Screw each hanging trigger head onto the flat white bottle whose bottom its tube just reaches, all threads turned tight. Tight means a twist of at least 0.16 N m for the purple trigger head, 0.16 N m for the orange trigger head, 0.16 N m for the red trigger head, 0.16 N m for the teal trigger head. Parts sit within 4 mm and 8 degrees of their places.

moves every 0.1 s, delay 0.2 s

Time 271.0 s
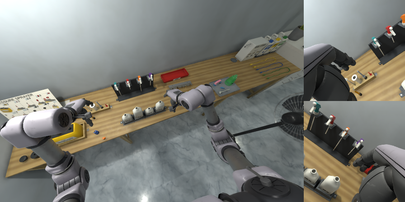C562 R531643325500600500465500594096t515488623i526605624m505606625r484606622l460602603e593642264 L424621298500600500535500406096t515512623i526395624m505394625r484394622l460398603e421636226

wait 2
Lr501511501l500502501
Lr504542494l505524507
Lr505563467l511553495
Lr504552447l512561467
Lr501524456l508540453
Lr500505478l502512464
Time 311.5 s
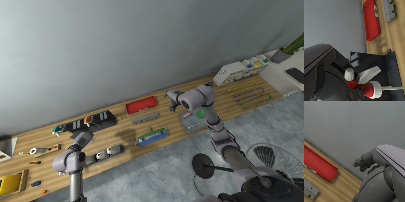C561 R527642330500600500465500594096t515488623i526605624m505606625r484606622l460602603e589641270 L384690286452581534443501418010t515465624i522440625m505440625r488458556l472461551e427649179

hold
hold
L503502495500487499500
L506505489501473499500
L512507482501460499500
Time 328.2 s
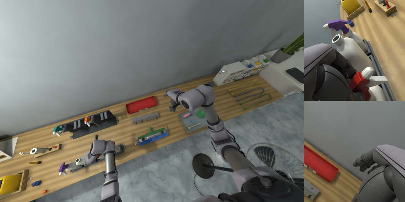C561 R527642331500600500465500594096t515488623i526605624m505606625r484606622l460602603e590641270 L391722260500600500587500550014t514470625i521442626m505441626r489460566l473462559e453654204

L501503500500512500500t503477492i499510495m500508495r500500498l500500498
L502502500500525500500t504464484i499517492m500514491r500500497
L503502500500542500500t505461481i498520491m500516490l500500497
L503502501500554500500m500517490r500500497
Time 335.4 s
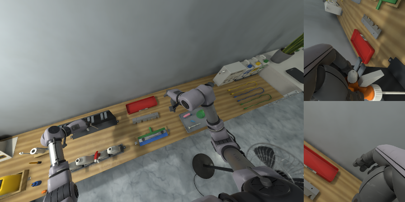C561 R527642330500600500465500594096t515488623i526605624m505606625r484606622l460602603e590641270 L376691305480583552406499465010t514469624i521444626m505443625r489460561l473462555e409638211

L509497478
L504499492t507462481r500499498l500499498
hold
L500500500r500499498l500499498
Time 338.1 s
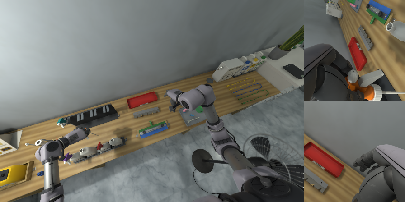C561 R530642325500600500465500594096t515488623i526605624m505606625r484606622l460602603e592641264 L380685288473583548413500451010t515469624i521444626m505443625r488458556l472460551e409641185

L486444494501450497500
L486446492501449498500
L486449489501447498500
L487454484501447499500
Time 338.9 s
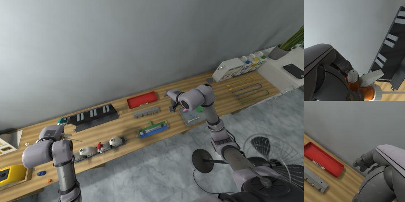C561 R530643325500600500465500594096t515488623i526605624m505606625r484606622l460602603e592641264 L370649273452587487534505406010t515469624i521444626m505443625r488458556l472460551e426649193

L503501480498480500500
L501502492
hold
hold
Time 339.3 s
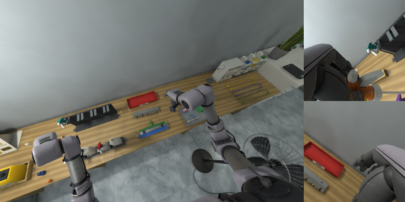C561 R530642325500600500465500594096t515488623i526605624m505606625r484606622l460602603e592641264 L371648264458586472562505422010t515469624i521444626m505443625r488458556l472460551e433651197

hold
hold
L500505500
L499510500500499500500
L499519500500497500500t507462482r500499500
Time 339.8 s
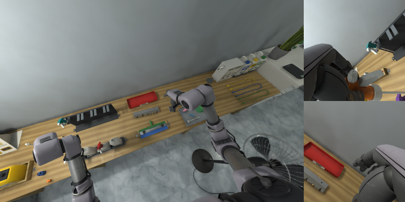C561 R530643325500600500465500594096t515488623i526605624m505606625r484606622l460602603e592641264 L371649264458586471562504422010t515469624i521444626m505443625r488458556l472460551e433651197

L499526500500494500500
L498533501500486500500
L497538502500478500500
L496542503500473500500
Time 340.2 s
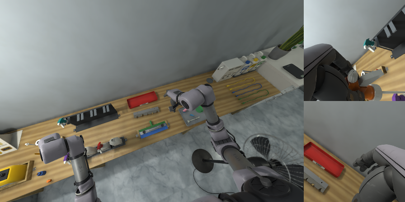C561 R530643325500600500465500594096t515488623i526605624m505606625r484606622l460602603e592641264 L371657263461586468567504426010t515469624i521444626m505444625r488457556l472460551e437653197

L496544502500472500500
L496543502500472501500
L495543501500472501500
L496539501500474500500
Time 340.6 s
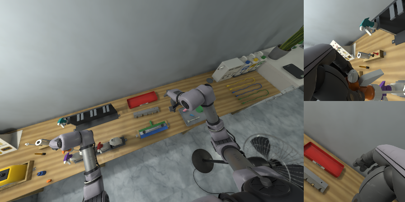C561 R530643325500600500465500594096t515488623i526605624m505606625r484606622l460602603e592641264 L370675264475586456590503456010t515469624i521444626m505444625r488457556l472460551e440652206

L496532500500479500500
L498518500500487500500
L499507500
L500501500
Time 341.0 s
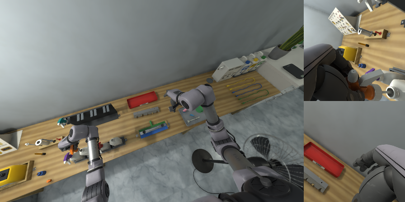C561 R530642325500600500465500594096t515488623i526605624m505606625r484606622l460602603e592641264 L369690264491586450599504489010t515469624i521444626m505444625r488457556l472460551e438648215

hold
hold
hold
hold
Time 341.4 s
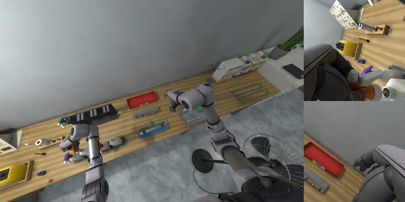C561 R530643325500600500465500594096t515488623i526605624m505606625r484606622l460602603e592641264 L369690264492586450599504490010t515469624i521444626m505444625r488457556l472460551e438648215

L500500501
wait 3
L501507499501501499500
L501514499501502499500
L500516499500501499500
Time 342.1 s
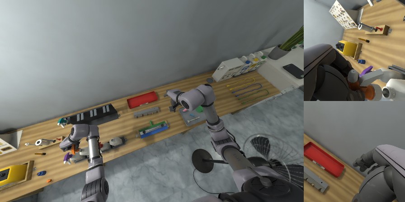C561 R530643325500600500465500594096t515488623i526605624m505606625r484606622l460602603e592641264 L369690264492586450599504490010t515469624i521444626m505444625r488457556l472460551e438648215

L499513500500497500500
L498508501501488500500
L497506499500479500500
L495504500500472500500
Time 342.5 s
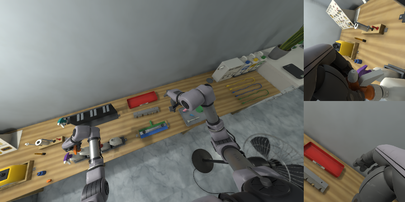C561 R530642325500600500465500594096t515488623i526605624m505606625r484606622l460602603e592641264 L369696264494587450600503492010t515469624i521444626m505444625r488457556l472460551e438648217

L495503499500472500500
L497504499500481500500
L499505499
hold
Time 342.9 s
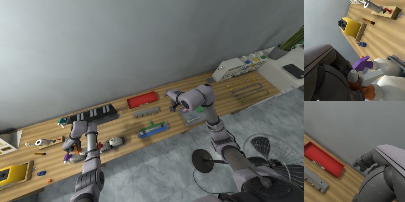C561 R530642325500600500465500594096t515488623i526605624m505606625r484606622l460602603e592641264 L368698263512587452596503529010t515469624i521444626m505444625r488457556l472460551e431640229

hold
hold
L503502500500512500500
L505503501500526500500
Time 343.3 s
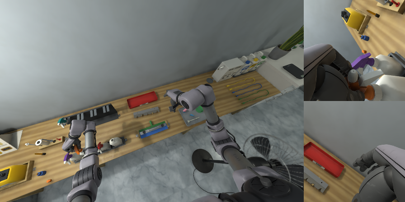C561 R530643325500600500465500594096t515488623i526605624m505606625r484606622l460602603e592641264 L368699263513587452595503532010t515469624i521444626m505444625r488457556l472460551e431639229

L508503500500540500500
L509503500500549500500
L511503497500555500500
L511503496500556500500
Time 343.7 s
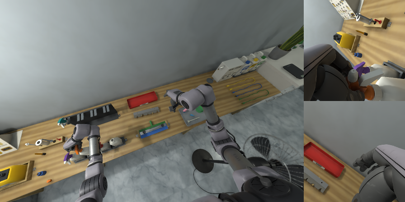C561 R530643325500600500465500594096t515488623i526605624m505606625r484606622l460602603e592641264 L369699264489587451598503483010t515469624i521444626m505444625r488457556l472460551e439649213

L510503494500557500500
L509503493500558500500
L507503491501556500500
L506503490501556500500
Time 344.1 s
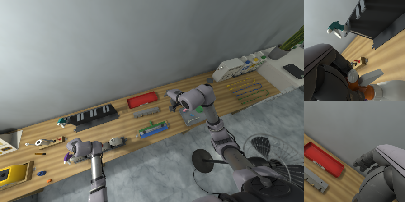C561 R530643325500600500465500594096t515488623i526605624m505606625r484606622l460602603e592641264 L371699263458586472558502418010t515469624i521444626m505444625r488457556l472460551e443655186

L504503490501552500500
L503503491501548500500
L501503491500545500500
L500503491500543500500
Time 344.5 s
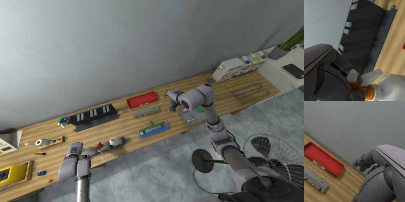C561 R530643325500600500465500594096t515488623i526605624m505606625r484606622l460602603e592641264 L372699262450586508489502401010t515469624i521444626m505444625r488457556l472460551e429647163

L499503492500541499500
L498503492500540499500
L497503493500540499500
L496503494500540499500
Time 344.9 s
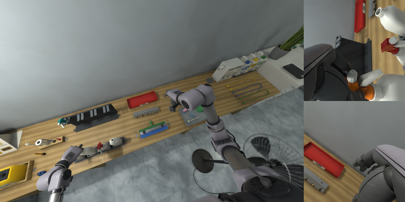C561 R529643325500600500465500594096t515488623i526605624m505606625r484606622l460602603e592641264 L372700260461586533437502423010t515469624i521444626m505444625r488457556l472460551e408633157

L496503495500540499500
L497502496500532499500i498524488m500516491
L499502498500518499500
hold
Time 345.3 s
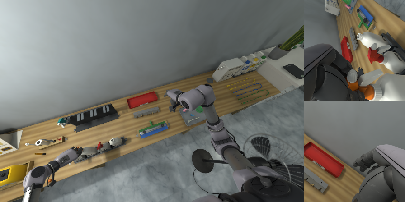C561 R530643325500600500465500594096t515488623i526605624m505606625r484606622l460602603e592641264 L371699259483586548407502464010t515469624i521444626m505444625r488457556l472460551e399629168

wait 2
Lt503478493i499514495m500509496
L501501499t500498500i500501500m500501500
L501500500498500500500t500501500i500499500m500499500
L500498502495500499500
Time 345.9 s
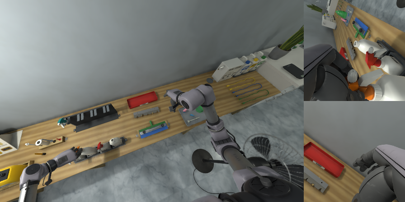C561 R530643325500600500465500594096t515488623i526605624m505606625r484606622l460602603e592641264 L371699259486586549405503468011t515469624i521444626m505444625r488457556l472460551e399630170

L499492505488500497500t500500499i500499499m500499499
L498484508482498494500
L496476511476492491500t500503500i500496500m500496500
L495473511474484490500t500506500i501489499m500492500r500502504l500501504
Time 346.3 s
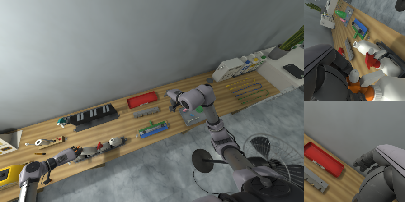C561 R530643325500600500465500594096t515488623i526605624m505606625r484606622l460602603e592641264 L371698259489592538405502467015t515472624i521442626m505442625r488457556l472460551e399631176

L496478510478472489500t500509500i501488499m500489500r500501505
L496487506485460491500t500505500i501492499m500492500r500501505l500501505
L496495501492450494500t500501500i500497500r500501506l500501504
L497499499497446497500t500497500l500501504
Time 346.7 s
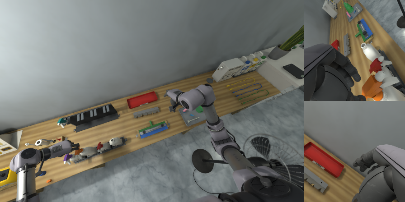C561 R530642325500600500465500594096t515488623i526605624m505606625r484606622l460602603e592641264 L369689262497600505420501441031t515478624i522431625m505433625r488458560l473461555e398631183

L498501498500445499500r500501504
L500501499502446500500
L500500498502447501500
L501500498501447501500
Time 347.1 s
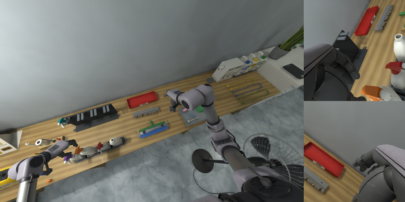C561 R530642325500600500465500594096t515488623i526605624m505606625r484606622l460602603e592641264 L368688262500600499482499402031t515477624i523430625m505430625r489460565l473462559e401630167

L501500498501446501500
L501500498501444501500
L501500498501444501500
L502500498500444501500
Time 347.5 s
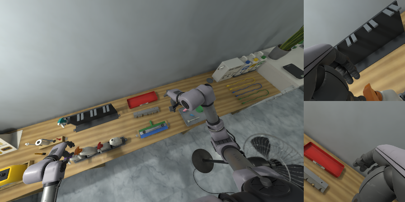C561 R530642325500600500465500594096t515488623i526605624m505606625r484606622l460602603e592641264 L368688261501600500555500417031t515476624i523430625m505430625r489460566l473462559e416642166

L503500498499443500500
L503500498499443500500
L503500499499447500500
L503501499499454501500
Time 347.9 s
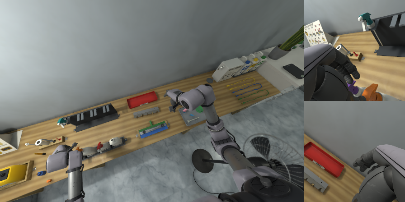C561 R530643325500600500465500594096t515488623i526605624m505606625r484606622l460602603e592641264 L368688260501600501598499481031t515476624i523430625m505430625r489460566l473462559e431652185

L502500500499470501500
L501500500
hold
L500501499499500499500
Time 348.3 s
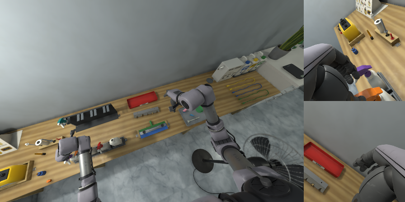C561 R530642325500600500465500594096t515488623i526605624m505606625r484606622l460602603e592641264 L369687260499600501594500535031t515476624i523430625m505430625r489460566l473462559e435652198

hold
hold
hold
hold
